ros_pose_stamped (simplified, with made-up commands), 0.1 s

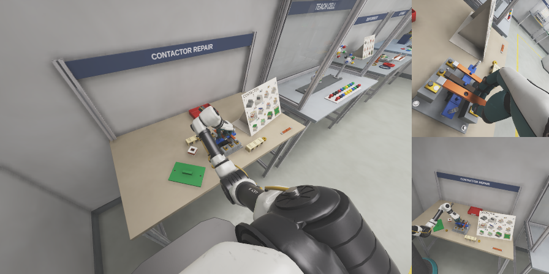R 487 -421 139, 0 0 -100, 3 -100 0, 11, tips 15 33 124, 24 59 125, 7 59 125, -10 43 56, -22 42 51. Base. Head -32 46. Camera 61 -47 709, 59 -36 -72, -52 -85 0
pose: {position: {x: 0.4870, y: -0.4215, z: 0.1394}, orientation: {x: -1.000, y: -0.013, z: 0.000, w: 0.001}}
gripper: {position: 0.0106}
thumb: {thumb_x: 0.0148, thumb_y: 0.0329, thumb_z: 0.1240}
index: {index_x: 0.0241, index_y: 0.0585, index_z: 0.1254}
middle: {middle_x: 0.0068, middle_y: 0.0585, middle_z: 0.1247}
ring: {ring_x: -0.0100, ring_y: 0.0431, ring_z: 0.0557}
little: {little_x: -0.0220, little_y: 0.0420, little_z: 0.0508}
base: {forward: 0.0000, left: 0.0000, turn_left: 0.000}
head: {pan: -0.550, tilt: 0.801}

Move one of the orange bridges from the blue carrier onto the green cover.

pose: {position: {x: 0.4895, y: -0.4099, z: 0.1526}, orientation: {x: -0.999, y: -0.042, z: -0.001, w: 0.003}}
gripper: {position: 0.0000}
thumb: {thumb_x: 0.0171, thumb_y: 0.0539, thumb_z: 0.1162}
index: {index_x: 0.0218, index_y: 0.0471, index_z: 0.1212}
middle: {middle_x: 0.0055, middle_y: 0.0487, middle_z: 0.1201}
ring: {ring_x: -0.0101, ring_y: 0.0433, ring_z: 0.0556}
little: {little_x: -0.0216, little_y: 0.0420, little_z: 0.0507}
base: {forward: 0.0000, left: 0.0001, turn_left: 0.000}
